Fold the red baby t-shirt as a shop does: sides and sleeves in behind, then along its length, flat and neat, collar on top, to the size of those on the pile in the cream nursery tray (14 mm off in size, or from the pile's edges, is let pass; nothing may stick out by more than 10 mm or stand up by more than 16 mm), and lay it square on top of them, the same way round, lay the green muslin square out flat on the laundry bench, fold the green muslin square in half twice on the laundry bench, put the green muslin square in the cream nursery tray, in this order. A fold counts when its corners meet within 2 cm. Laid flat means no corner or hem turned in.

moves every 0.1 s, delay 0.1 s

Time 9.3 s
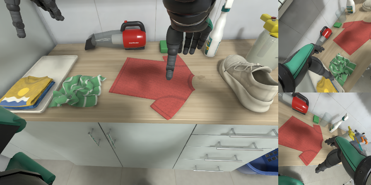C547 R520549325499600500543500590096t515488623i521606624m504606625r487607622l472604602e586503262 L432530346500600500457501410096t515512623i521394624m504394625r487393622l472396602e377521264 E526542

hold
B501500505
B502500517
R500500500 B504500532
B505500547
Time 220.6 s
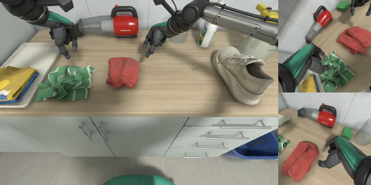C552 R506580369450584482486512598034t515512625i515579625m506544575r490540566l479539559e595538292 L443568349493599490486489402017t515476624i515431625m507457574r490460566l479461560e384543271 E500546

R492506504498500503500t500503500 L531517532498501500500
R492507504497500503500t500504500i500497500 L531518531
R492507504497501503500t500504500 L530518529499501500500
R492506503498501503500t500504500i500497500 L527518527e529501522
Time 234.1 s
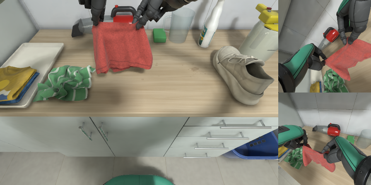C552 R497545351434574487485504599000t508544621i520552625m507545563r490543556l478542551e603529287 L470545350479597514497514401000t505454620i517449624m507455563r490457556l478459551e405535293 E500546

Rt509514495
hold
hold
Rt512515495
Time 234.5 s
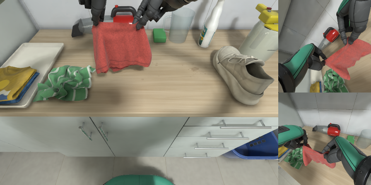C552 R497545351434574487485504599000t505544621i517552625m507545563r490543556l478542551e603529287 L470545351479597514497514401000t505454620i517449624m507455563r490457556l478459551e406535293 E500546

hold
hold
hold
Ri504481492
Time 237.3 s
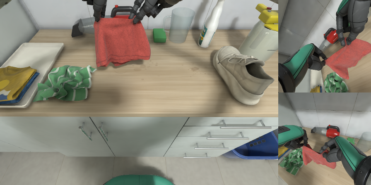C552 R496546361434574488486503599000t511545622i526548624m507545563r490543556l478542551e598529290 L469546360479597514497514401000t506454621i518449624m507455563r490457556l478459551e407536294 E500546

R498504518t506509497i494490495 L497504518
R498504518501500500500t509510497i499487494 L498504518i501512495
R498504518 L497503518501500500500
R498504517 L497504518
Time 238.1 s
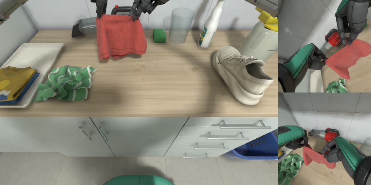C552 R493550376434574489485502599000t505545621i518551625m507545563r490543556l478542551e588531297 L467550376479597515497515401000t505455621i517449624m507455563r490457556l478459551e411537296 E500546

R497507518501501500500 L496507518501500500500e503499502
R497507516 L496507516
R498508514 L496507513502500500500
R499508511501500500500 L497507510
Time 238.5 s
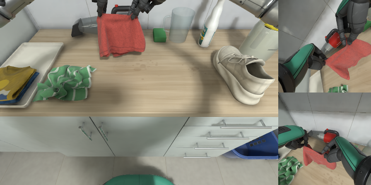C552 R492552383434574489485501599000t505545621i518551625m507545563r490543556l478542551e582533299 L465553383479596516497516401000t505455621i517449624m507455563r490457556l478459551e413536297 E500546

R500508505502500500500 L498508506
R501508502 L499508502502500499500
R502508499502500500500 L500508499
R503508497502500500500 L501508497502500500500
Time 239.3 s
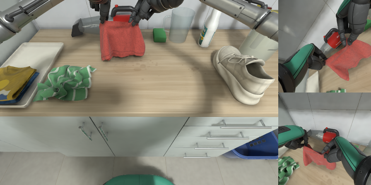C552 R492559384433574493485496599000t505545621i518551625m507545563r490543556l478542551e583537299 L466560383480596521497521402000t505455621i517449624m507455563r490457556l478459551e412541296 E500546

R505507491502500500500 L503507491502500500500
R505506491 L503506491
R505506490501500500500 L503506491501500500500
R504505491 L503505491
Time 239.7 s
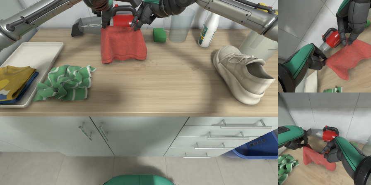C553 R494562380433574495486494599000t505545621i518551625m507545563r490543556l478542551e588537296 L468562380480595523497523403000t505455621i517449624m507455563r490457556l478459551e410543295 E500546

R503503494 L501503494
R502502498500500500500 L500501498500500500500
hold
hold
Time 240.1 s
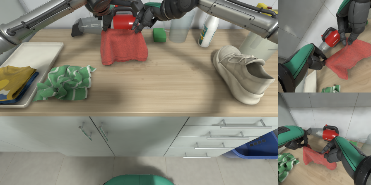C553 R495563378433574495486493599000t505545621i518551625m507545563r490543556l478542551e590538295 L469564378480595524497524403000t505455621i517449624m507455563r490457556l478459551e409544294 E500546

hold
hold
hold
hold
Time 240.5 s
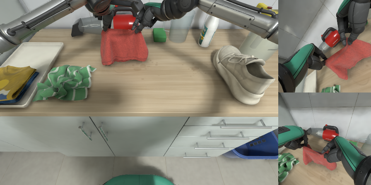C553 R495563378433574495486493599000t505545621i518551625m507545563r490543556l478542551e590538295 L469564378480595524497524403000t505455621i517449624m507455563r490457556l478459551e409544294 E500546

hold
R502504496501500500500 L500503496501500500500
R503507491502500500500 L502507491
R505510488502500500500 L503510488502500500500
R505511487502500500500 L503511487502500500500e493503495
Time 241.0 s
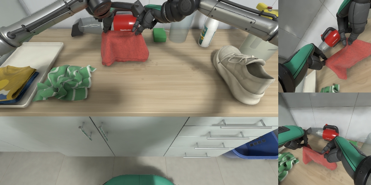C553 R496565377433574496486492599000t505545621i518551625m507545563r490543556l478542551e592539294 L469565376480595525497525403000t505455621i517449624m507455563r490457556l478459551e409545294 E500546

R505512486502500501500 L503512486502500500500
R504513485502500501500 L503513485503500500500
R504515483502500500500 L503515484503500500500
R504515482503500500500 L502514483502500500500
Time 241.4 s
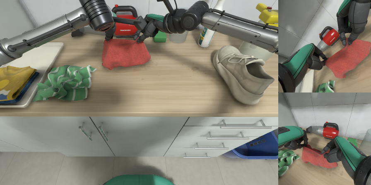C552 R497570371432574499486489598000t505545621i518551625m507545563r490543556l478542551e597541290 L471571370480594529497529404000t505455621i517449624m507455563r490457556l478459551e406547292 E500546

R504516481503500500500 L502515481502500500500
R504516480503499500500 L502516480503500500500
R503516480503499501500 L502517480503500500500
R502517479504500501500 L501517479503500500500
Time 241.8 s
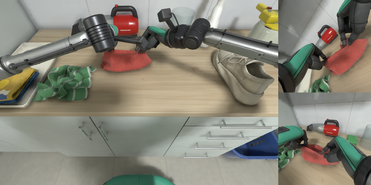C552 R499577363432574502486484598000t505545621i518551625m507545563r490543556l478542551e602545285 L472577363480592533497533406000t505455621i517449624m507455563r490457556l478459551e403551288 E500546

R501518477504500501500e510513486 L500518477504500500500
R501518476505500501500 L500519476504500500500
R500518476505500501500 L500518477504500500500e492507490
R500517477505500501500 L499516478504500499500e493506491
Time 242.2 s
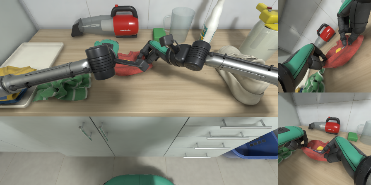C552 R499585354431572507486477596000t505545621i518551625m507545563r490543556l478542551e607552279 L473585353480590538497538408000t505455621i517449624m507455563r490457556l478459551e400556284 E500546

R500513480504500500500 L499514480504500500500e494506492
R500511483503499500500 L499512483503500500500
R500509485503499501500 L499509485502500500500
R501509486503500501500 L499509486502500500500
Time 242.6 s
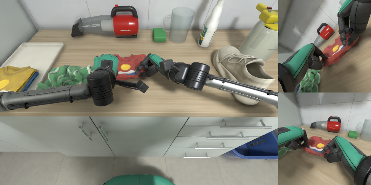C552 R499591345431571512486471595000t505545621i518551625m507545563r490543556l478542551e609559273 L472591345481588544497544410000t505455621i517449624m507455563r490457556l478459551e398559281 E500546

R501507488 L500507488502500500500
R500506489502500500500 L500505489502500500500
R500504490 L499505490
R500504491501500500500 L499504492501500500500
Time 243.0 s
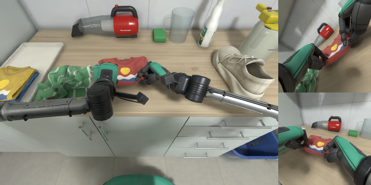C552 R499594340430570514486467594000t505545621i518551625m507545563r490543556l478542551e610563268 L472594339481586547497547412000t505455621i517449624m507455563r490457556l478459551e397561278 E500546

R501503493502500500500 L500503493502500500500
R501502494 L500503494
R501501495501500501500 L500502495501500500500
R500501497 L499501496501500500500
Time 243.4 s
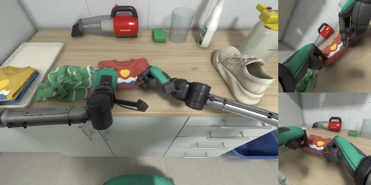C552 R499596337430570516486465593000t505545621i518551625m507545563r490543556l478542551e610565265 L472596336481585548497549413000t505455621i517449624m507455563r490457556l478459551e396562277 E500546

R500500498501500500500
hold
R501500500
hold
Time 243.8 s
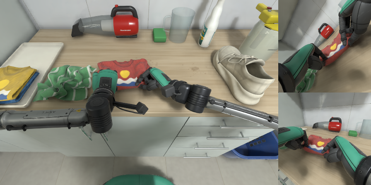C552 R499596336430569517487464592000t505545621i518551625m507545563r490543556l478542551e611566264 L472596335481585549497550413000t505455621i517449624m507455563r490457556l478459551e396563277 E500546

hold
R501495503499500500500 L500495503
R501491506498500500500 L500490506499500500500
R501488509497500499500 L500488509498500500500
R501488510497500499500 L500488510497500500500
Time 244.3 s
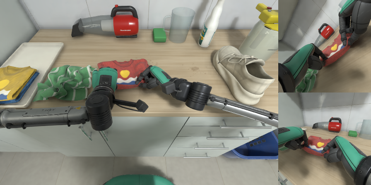C552 R499594337430569516487465593000t505545621i518551625m507545563r490543556l478542551e611565265 L472594337481585549497549413000t505455621i518449624m507455563r490457556l478459551e396562277 E500546

R501487510497500499500 L501486510e502491507
R502486510497500499500 L501485510498500500500
R502484511497500500500e500483511 L500484511497500501500
R502483512497500500500 L501484512497500501500
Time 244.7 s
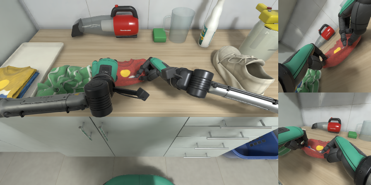C552 R499589341431571513486470594000t505545621i518551625m507545563r490543556l478542551e610560270 L473589341481587546498546411000t505455621i518449624m507455563r490457556l478459551e397559280 E500546

R502483512497500499500 L501483513497500500500
R502482513497500499500 L502482513497500500500
R503481513497500499500 L502480513497500500500
R504479514497500499500 L502478514498500500500
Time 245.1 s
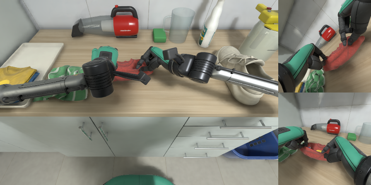C552 R500582346431572510486474596000t505545621i518551625m507545563r490543556l478542551e610553274 L473582346480589541497542409000t505455621i518449624m507455563r490457556l478459551e399556283 E500546

R504477514497500499500 L503476515498500500500
R504474515497500500500 L503474515497500500500
R504472515497500500500 L504472515497501500500e508485512
R505470516497500499500e497480509 L504470516498501501500e509483512
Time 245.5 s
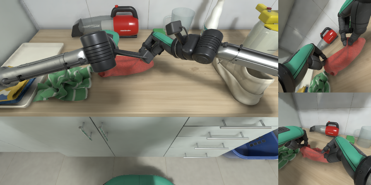C552 R501572352431572506486478597000t505545621i518551625m507545563r490543556l478542551e609546278 L475573352480591538498538407000t505455621i518449624m507455563r490457556l478459551e402552287 E500546

R506470517497500499500e496480509 L504470517498500501500
R506471518497500499500 L504470517497500500500
R506476518497500499500 L505475518497500500500
R507479520497500500500 L506478520498500500500
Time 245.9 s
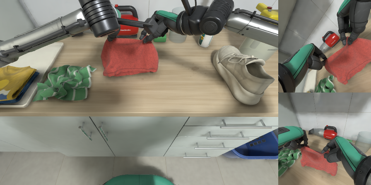C553 R503560359432573503486483597000t505545621i518551625m507545563r490543556l478542551e607539282 L476560359480592534497534406000t505455621i518449624m507455563r490457556l478459551e407546292 E500546

R507485522 L506485522
R508490524 L507490524
R509493527501500500500 L508493527
R510494530502500500500 L509494530502500500500e516492508
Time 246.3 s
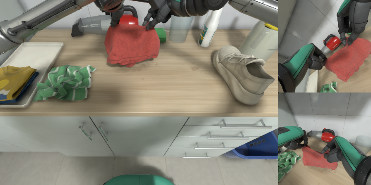C553 R506553368432573501486486598000t505545621i518551625m507545563r490543556l478542551e604536286 L479553368480593531497532405000t505455621i517449624m507455563r490457556l478459551e413542297 E500546

R511496532503500500500 L510496532503500500500
R511497533503501500500 L510496533503500500500
R511497533503501500500 L509497532503500500500
R510498531 L508497531503501499500
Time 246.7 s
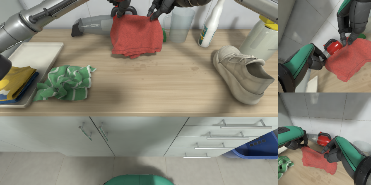C553 R510552382432573503486483597000t505545621i518551625m507545563r490543556l478542551e598537290 L483552381479592533497534406000t505455621i518449624m507455563r490457556l478459551e422540300 E500546

R508499528502500500500e483499510 L506498528503501499500
R505499525503500500500 L504499525503500500500
R504500524503501500500 L503501523503500500500
R503503523502501500500 L501503523503500500500
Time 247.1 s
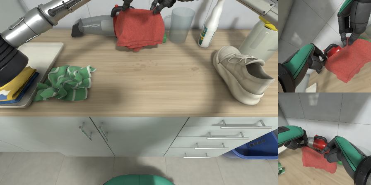C552 R513551394431573505485479597000t505545621i518551625m507545563r490543556l478542551e590538295 L486552394480591536497536407000t505455621i518449624m507455563r490457556l478459551e430539302 E500546

R501505522502501500500 L500504522503500500500
R500507521502500500500 L499506520
R500508518502500500500 L498507518503500500500
R499509513502501500500 L499508514
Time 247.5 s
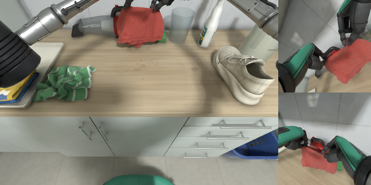C552 R513554404431572507485477596000t505545621i518551625m507545563r490543556l478542551e580539299 L487554403480590538497539408000t505455621i518450624m507455563r490457556l478459551e436538303 E500546

R500510508502501500500 L499510508502501499500
R501510502502500500500 L499510502
R500512495 L499512494501500500500e492505499
R500514489 L499514488
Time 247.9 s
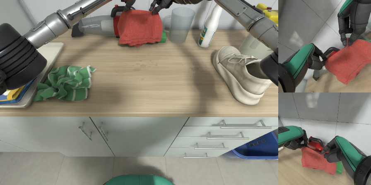C552 R513558408431572508486475596000t505545621i518551625m507545563r490543556l478542551e576541301 L486559407481589541497541409000t505455621i518450624m507455563r490457556l478459551e437540303 E500546

R501516484 L499516484
R501517482 L500517482
R501518480e523507488 L499519481
R501518479501500501500 L499519480501500500500
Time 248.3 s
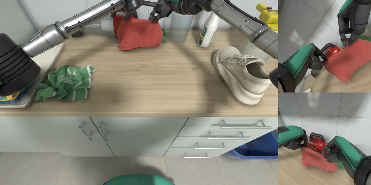C552 R513565402431572509486474596000t505545621i518551625m507545563r490543556l478542551e583546297 L486565401480589542497542409000t505455621i518450624m507455563r490457556l478459551e432544302 E500546

R501519477 L499519478
R500520476 L499520477
R500519476 L499520476500500500500e486509493
R500519476501499500500 L499518477
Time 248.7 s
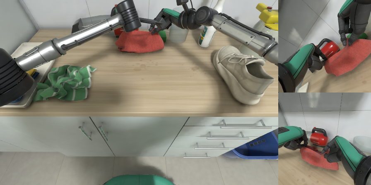C552 R513574393431571510487473595000t505545621i518551625m507545563r490543556l478542551e593549291 L486574392480588543497543410000t505455621i518450624m507455563r490457556l478459551e426550299 E500546

R500517478 L499517479
R500516480 L500517480500500500500
R501515481501500500500 L499515482501500500500
R501514482 L499514483
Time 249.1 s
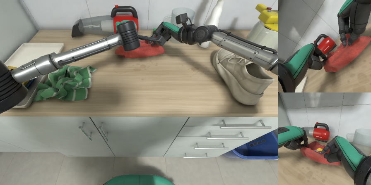C552 R513582384431571511486472595000t505545621i518551625m507545563r490543556l478542551e599552286 L487582383480588544497544410000t505455621i518450624m507455563r490457556l478459551e421555297 E500546

R500514483e510501491 L499514484501500500500
R500513484501500501500e509501492 L500513485
R500511485 L499512486501500500500
R500510486501499500500 L499510487
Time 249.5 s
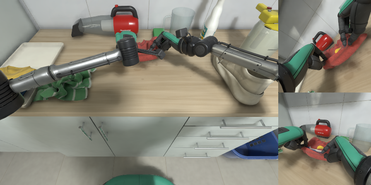C552 R513588377431571512487471595000t505545621i518551625m507545563r490543556l478542551e603552282 L487588376481587545497545411000t505455621i518450624m507455563r490457556l478459551e418558294 E500546

R501509488501499500500 L500509488501500500500
R501507489501500500500 L500508490e497502498
R500506490501500500500 L499507490501500500500e497501498
R500506491502500500500 L499506491
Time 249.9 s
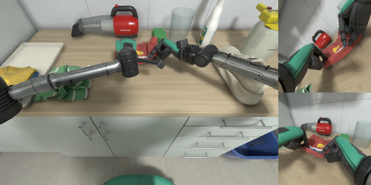C552 R513592371430571513486469594000t505545621i518551625m507545563r490543556l478542551e605555279 L487592371481586547497547412000t505455621i518450624m507455563r490457556l478459551e416561292 E500546

R500505492 L499506492
R500506492501500500500 L499505493501500500500
R501504493501500501500 L500504494
R501504493501500501500 L500504494
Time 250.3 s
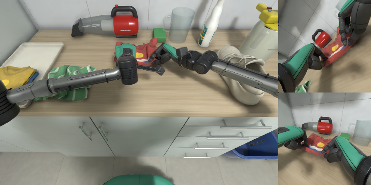C552 R513594368430570515487467593000t505545621i518551625m507545563r490543556l478542551e606558276 L486594367481586548497548413000t505455621i518450624m507455563r490457556l478459551e415562291 E500546

R500503494501500500500 L500504494
R500503495501500500500 L499503495501500500500
R500502496501500500500 L499502496
R500502496501500500500 L499502497
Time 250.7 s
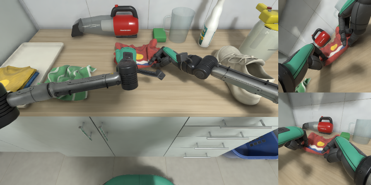C552 R513596365430570516487465593000t505545621i518551625m507545563r490543556l478542551e607561273 L487596365481585549497549413000t505455621i518450624m507455563r490457556l478459551e414563290 E500546

L500501498
hold
R501499500
hold
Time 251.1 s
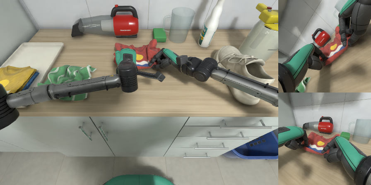C552 R513597365430569517487465593000t505545621i518551625m507545563r490543556l478542551e607562272 L487597364481585549497549413000t505455621i518450624m507455563r490457556l478459551e414564290 E500546

hold
R501500499t511506499i501491496m500500503r500499502l500499501 L499500499t511494499i501508497m500501503r500501502l500501501
R501500498t510498502i499499499m500499506r500499504l501498505 L499499498t510503502i499500500m499502507r500501504l501502505
R501499497t510491503i498506500m500497509r500498508l501497506 L499499497t509509503i498493501m499501507r500503507l501503506
R501499497t511491503m499499508r500499505l501498507 L499499497t510509503m500500506r500502508l501501507
R500499496t510490502i498509501m499500506 L500500497t510510502i498490501m500500506r500501505
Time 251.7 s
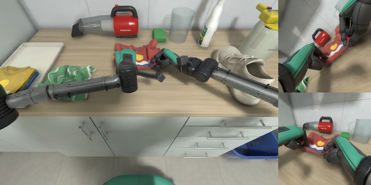C552 R514597364430569517487465593000t508541623i517553625m507543568r490541560l479540555e608562272 L486597363481585549497549413000t507459623i517448625m506457569r490459560l479461555e414564289 E500546

R500498496t504495501i498506501m500500502r500500502l500500502 L501499496t503504500i499496500m500501504r500500502
R500499496t500494500i499506500m500501501l500500501 L501499496t500506500i499494500m500500502r500500501l500500501
R500499496t498499500i500501500r500500502 L500498496t499501500i500498500r500500501
R500498496t498495500i500505500r500500502 L500498496t499506500i500493500
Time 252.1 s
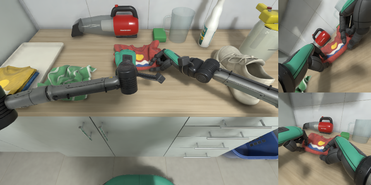C552 R514596362430569517487465593005t517532625i515561626m506543574r490540564l479539559e608562271 L486596362481585549497549413004t516467624i516440625m506457574r490460565l479461559e413564289 E500546

R500497496t499499500i500502500 L500498496t500502500i500498500
R500497496t499494500i499506500 L500497496t499506500i499494500
R500496496t500499500i500501500 L500496496t500502500i500498500
R500493496t500496500i500504500 L500493495t500504500i500496500
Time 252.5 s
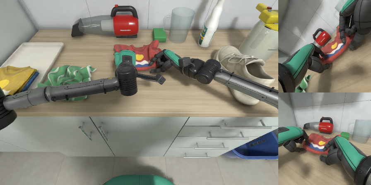C552 R514595361430569517487465593011t515529625i515565625m506544574r490540566l479539559e609562269 L486596360481585549497549413011t515471624i515435625m506456574r490460566l479461559e413564289 E500546

R499489495t500499500i500501500 L500489495t500502500i500498500
R500487496t500497500i500503500 L500487496t500503500i500497500e499493503
R500486497500500499500t500499500 L499486498
R502486499499500496500t500498500i499503500 L497486500497502497500
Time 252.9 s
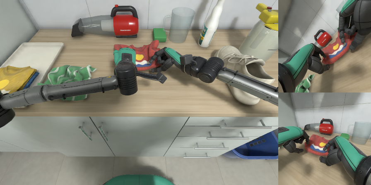C552 R514591359430569517487465593015t515526625i515567626m506544574r490540566l479539559e611561268 L486592358481585549497549413016t515475624i515432625m506456574r490460566l479461559e412562289 E500546

R503485501498501492500 L495486502493505493500
R505485503497502490500 L492486504491506492500
R506485504497502490500t500499500i500501500 L489486505491506492500t500501500i499499500
R509486506497501490500 L487486507492506492500
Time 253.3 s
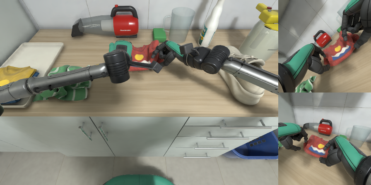C552 R516585359438577516485469594018t515524625i515570626m506544574r490540566l479539559e611557270 L485586359490590542496542409018t515476624i516430625m506456574r490460566l479461559e407559288 E500546

R510486507497501491500 L485486509492506492500
R512487509497502491500 L482487510492505492500
R513487510498502491500t500499500 L480487511492505492500
R514487511498501491500 L480488511492505493500
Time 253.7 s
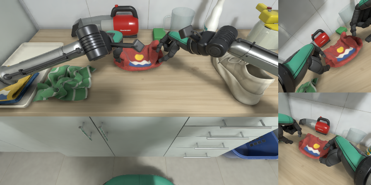C552 R521580362449585513483475595019t515523625i515571626m506544574r490540566l479539559e611552274 L479580362505595531492531405019t515477624i515430625m506456574r490460566l479461559e399555284 E500546

R515487512497501492500e497486509 L479488512493505493500e487487492
R515488512497502492500 L479488513494505494500
R515488512498502492500i500501500 L479489513494504494500t500501500i500499500
R514490511498501493500 L481491512494504494500
